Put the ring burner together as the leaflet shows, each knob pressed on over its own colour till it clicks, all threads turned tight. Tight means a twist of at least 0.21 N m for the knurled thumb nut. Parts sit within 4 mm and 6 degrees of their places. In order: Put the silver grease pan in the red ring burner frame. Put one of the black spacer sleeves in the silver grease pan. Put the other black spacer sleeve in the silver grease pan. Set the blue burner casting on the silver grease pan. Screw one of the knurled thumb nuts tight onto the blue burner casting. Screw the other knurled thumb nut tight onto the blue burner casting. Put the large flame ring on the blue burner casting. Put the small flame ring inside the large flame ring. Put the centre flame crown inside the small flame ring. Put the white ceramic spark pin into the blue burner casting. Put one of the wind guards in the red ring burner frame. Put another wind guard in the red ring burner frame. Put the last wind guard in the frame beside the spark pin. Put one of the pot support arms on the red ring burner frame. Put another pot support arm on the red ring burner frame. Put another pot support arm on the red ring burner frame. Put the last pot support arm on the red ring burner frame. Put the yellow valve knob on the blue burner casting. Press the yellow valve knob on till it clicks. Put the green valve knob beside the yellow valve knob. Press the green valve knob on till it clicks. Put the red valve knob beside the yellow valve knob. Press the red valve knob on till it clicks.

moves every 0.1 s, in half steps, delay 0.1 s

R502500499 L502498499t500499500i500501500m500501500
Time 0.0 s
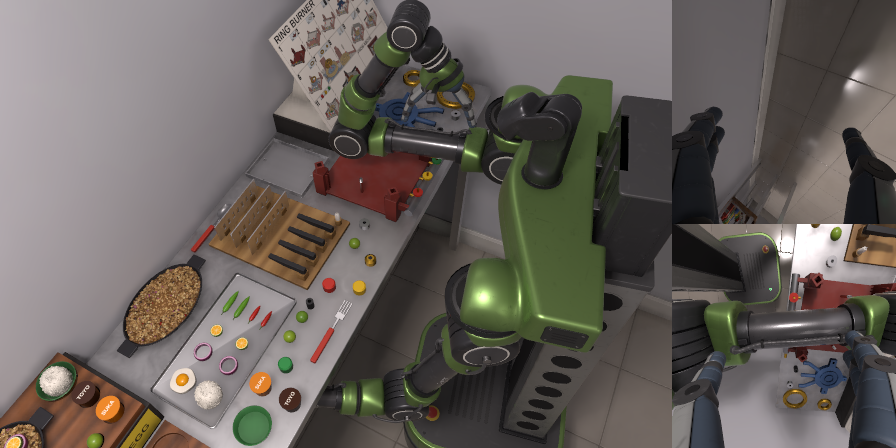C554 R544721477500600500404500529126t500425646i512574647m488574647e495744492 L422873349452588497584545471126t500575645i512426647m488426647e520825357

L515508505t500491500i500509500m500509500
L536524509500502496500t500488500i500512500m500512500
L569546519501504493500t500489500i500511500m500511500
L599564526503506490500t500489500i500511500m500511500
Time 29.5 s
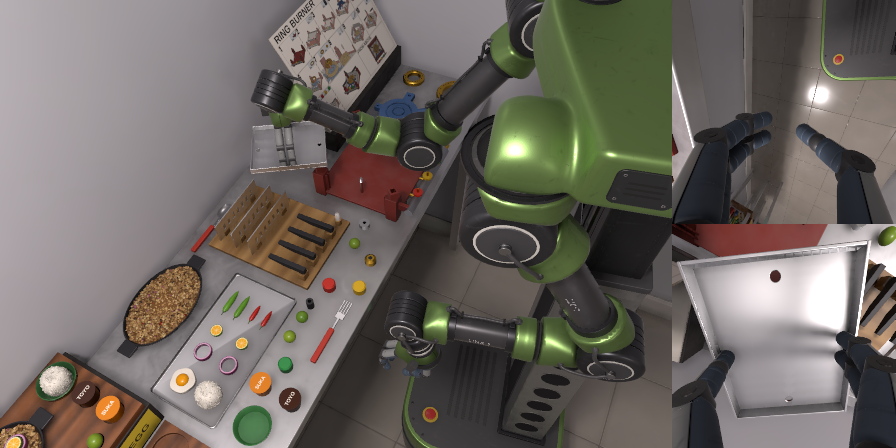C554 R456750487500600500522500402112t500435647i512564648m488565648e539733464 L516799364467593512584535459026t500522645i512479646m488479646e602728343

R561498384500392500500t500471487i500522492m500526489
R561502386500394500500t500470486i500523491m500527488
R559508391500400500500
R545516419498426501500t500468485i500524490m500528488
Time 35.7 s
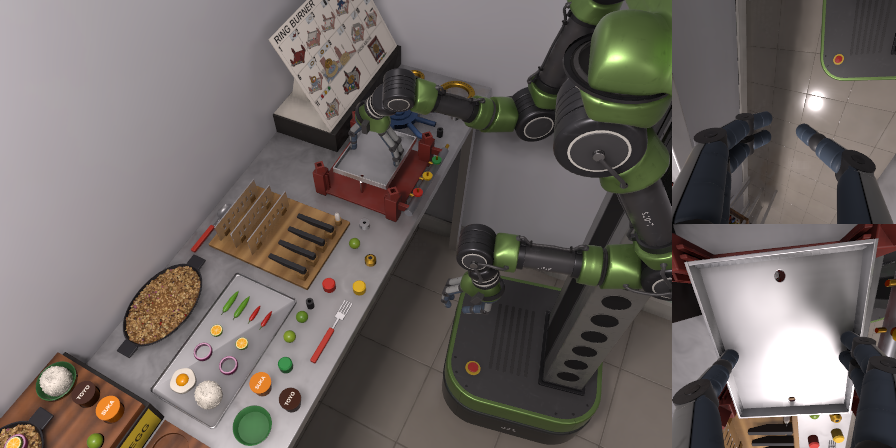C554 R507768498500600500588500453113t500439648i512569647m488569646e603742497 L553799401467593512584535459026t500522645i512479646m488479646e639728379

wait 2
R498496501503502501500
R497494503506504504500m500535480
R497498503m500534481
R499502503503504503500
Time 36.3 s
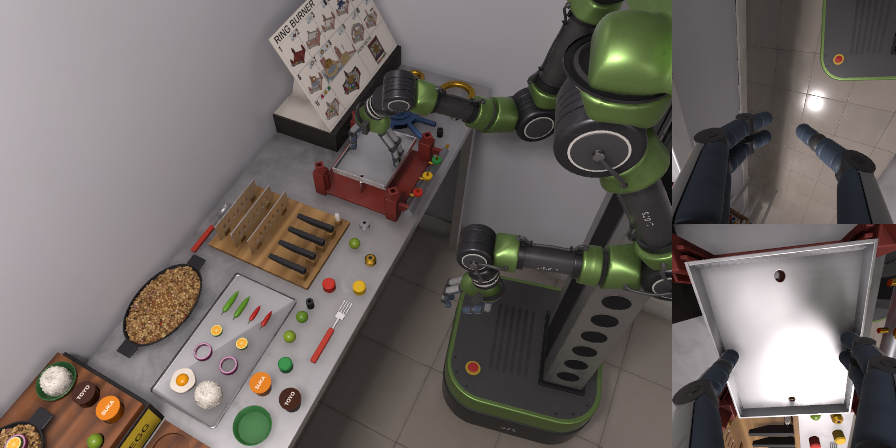C554 R506768499499600501588501452113t500439648i512569647m488569646e603742497 L553799401467593512584535459026t500522645i512479646m488479646e639728379

R499510503
R501516502
R502520499i500532484
R502520499m500534482
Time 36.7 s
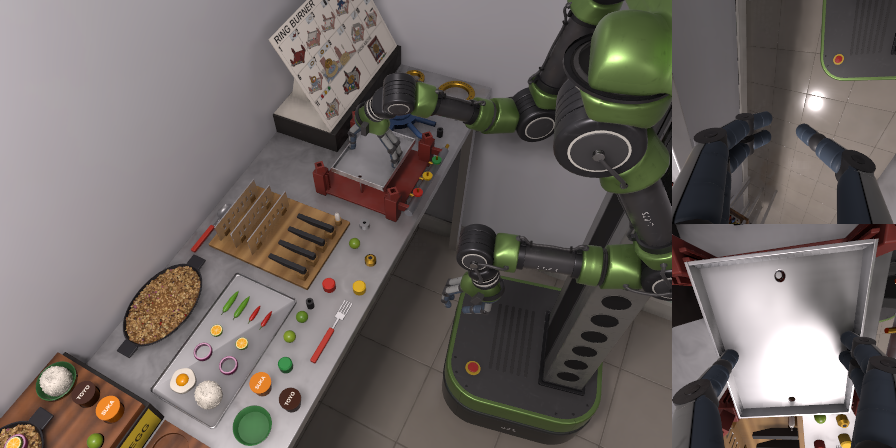C554 R506770499498600502587503451113t500439648i512569647m488569646e604742497 L553799401467593512584535459026t500522645i512479646m488479646e639728379

R502514499
Ri500531482
Rm500533481
Rt500486495i500511495m500510496
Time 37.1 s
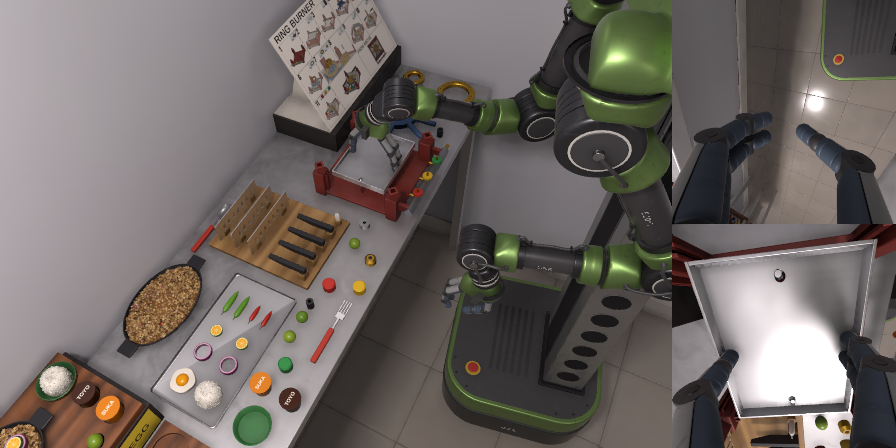C554 R506773499498600503587503451113t500439648i512569648m488569648e605742497 L553799401467593512584535459026t500522645i512479646m488479646e639728379

Rt500499500i500499501m500497501
Rt500505501i500494503m500492502
Rt500503501i500495502
Rt500503500m500494501
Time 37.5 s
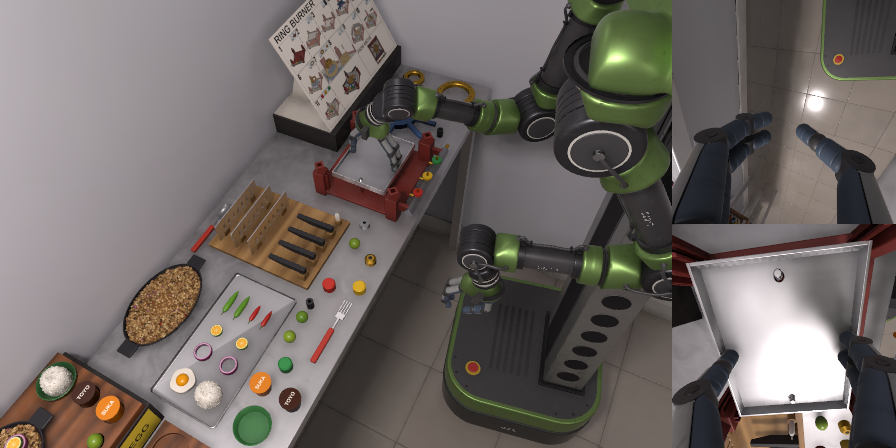C554 R506773499498600502587503451111t500439648i512568648m488567648e605742497 L553799401467593512584535459026t500522645i512479646m488479646e639728379

Rt500489497i500503498m500505498
Ri500505497m500507497
hold
Rt500493498
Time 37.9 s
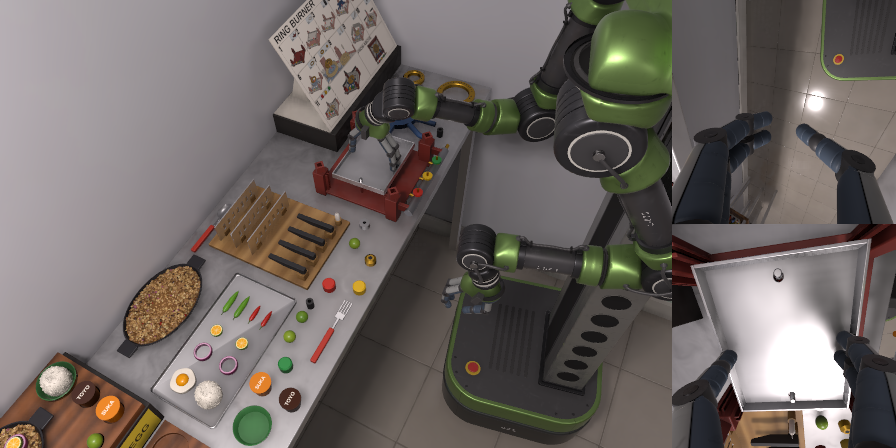C554 R506773499498600502587503451113t500436647i512566648m488566648e605742497 L553799400467593512584535459026t500522645i512479646m488479646e639728379

R501498502t500492497
Rt500491497i500504498m500503499
R502500504t500490497m500504499
R502502504501500502500t500489496i500505498
R501506502t500488496i500506498m500505499
R501514502t500487495
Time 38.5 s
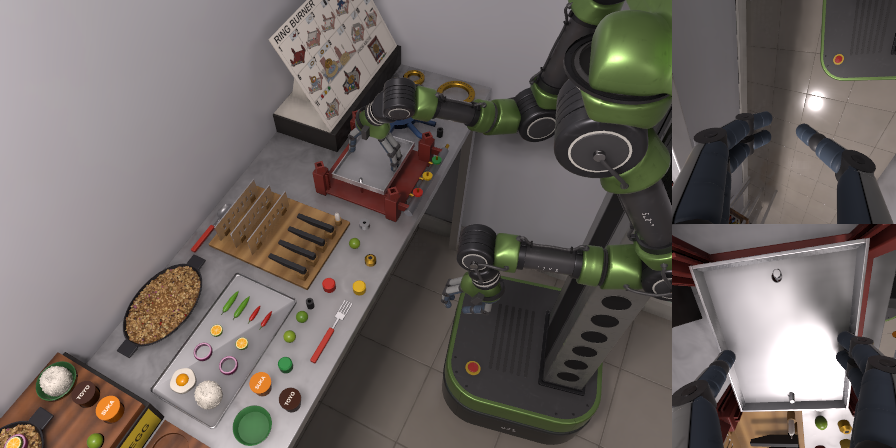C554 R506773499498600502587503451113t500436647i512566647m488566647e605742497 L553799400467593512584535459026t500522645i512479646m488479646e639728379

R501522502t500486495i500507498m500506498
R501534502t500485495i500508498
R501548502t500483494m500507498
R501562502t500482494i500509498m500507498
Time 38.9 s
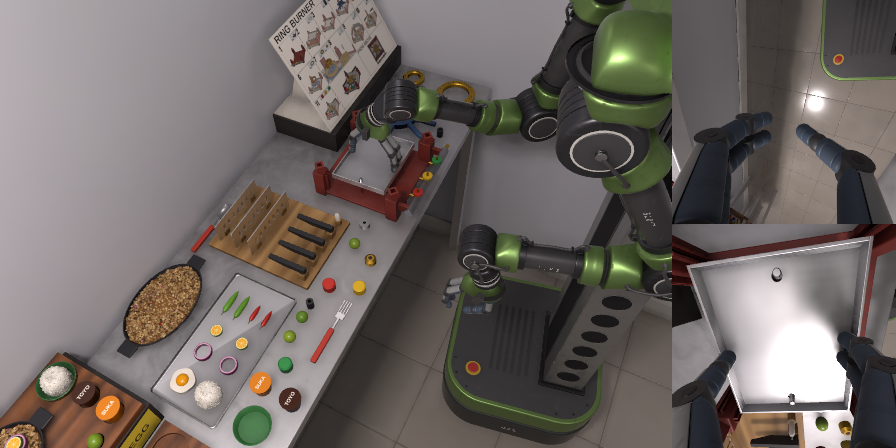C554 R506774499497600502587504451112t500436647i512566647m488566647e605742497 L553799400466593512584536459026t500522645i512479646m488479646e639728379

R500566504t500481493
R500574504t500479492i500510497m500508497
R500576504t500478492
R491506504499500498500t500476491i500510497 L491502504
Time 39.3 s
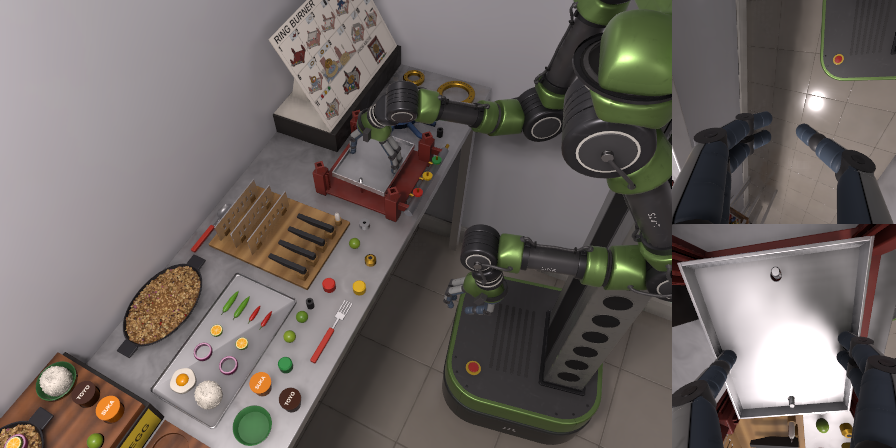C554 R506775499496600503587505451112t500437647i512567647m488567647e605742497 L554799400466593513584536459026t500522645i512479646m488479646e639728379

Rt500475490i500510497m500508497
Rt500474490i500512497m500510498
Rt500472489m500509498
Rt500470487i500511497m500508498
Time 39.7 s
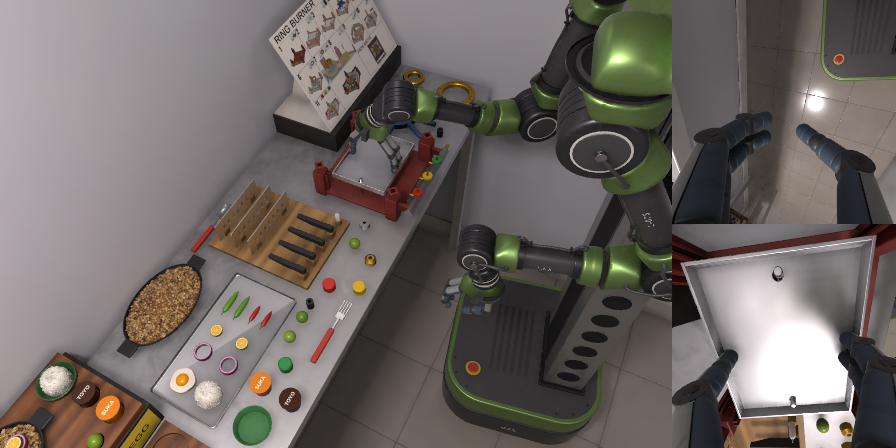C554 R506774499498600502587503451112t500439648i512568647m488569647e605743497 L553799401467593512584535459026t500522645i512479646m488479646e639729379

R496506502t500468485
R496504502t500468485
Rt500467484i500512495m500510496
R496502502t500466484i500513495
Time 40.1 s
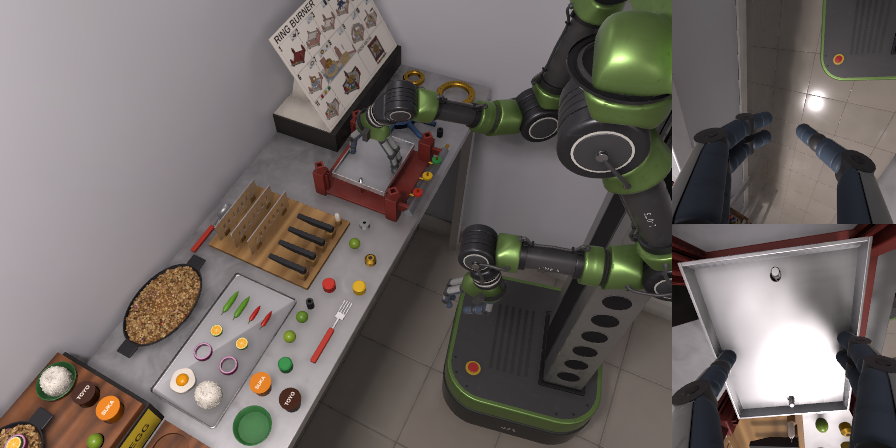C554 R506774499497600502587503451112t500436648i512566648m488566648e605743497 L553799400466593512584536459026t500522645i512479646m488479646e639728379

R498502501t500466482i500514494m500511495
R499500503t500465482i500515494m500512495
R499500503i500517494m500514495
R499496503i500519493m500516495
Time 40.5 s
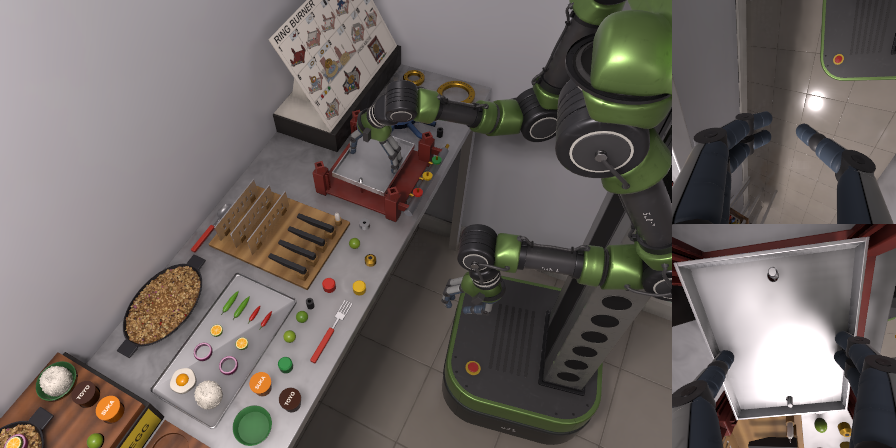C554 R507774498497600502587504451112t500434647i512563648m488564648e606743497 L553799400467593512584535459026t500522645i512479646m488479646e639728379

R499486503t500466482m500517494
R499474503i500521492m500518494
R497464503i500522491m500519493
R496460502i500523490m500520492
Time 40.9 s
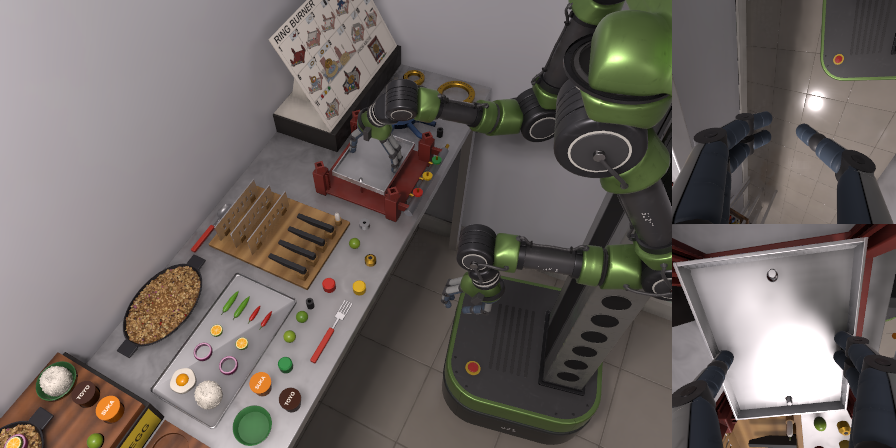C554 R507772499497600502587503451112t500434647i512563648m488564648e606743497 L553799400467593512584535459026t500522645i512479646m488479646e639728379

R496468502i500524490m500521492
Ri500525490m500522491
Ri500527489m500523491
Ri500528488m500525490
